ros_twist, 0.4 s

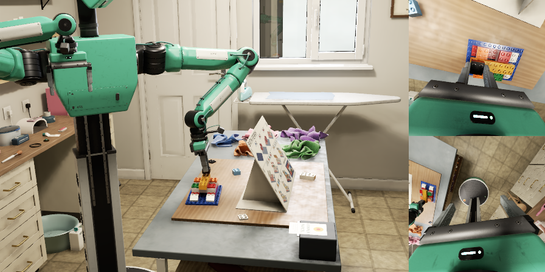R 404 -130 1347, 0 0 -100, 0 -100 0, 110. L 278 387 952, 8 14 -99, 86 -51 0, 31. Base. Camera 1979 -308 1604, -89 36 -27, 39 92 -3

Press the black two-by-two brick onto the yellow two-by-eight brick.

right_twist: {linear: {x: 0.000, y: 0.000, z: 0.000}, angular: {x: 0.00, y: 0.00, z: 0.00}}
right_gripper: {position: 0.110}
left_twist: {linear: {x: -0.009, y: -0.004, z: -0.022}, angular: {x: 0.00, y: 0.00, z: 0.02}}
left_gripper: {position: 0.021}
cmd_vel: {linear: {x: 0.000, y: 0.000}, angular: {z: 0.000}}
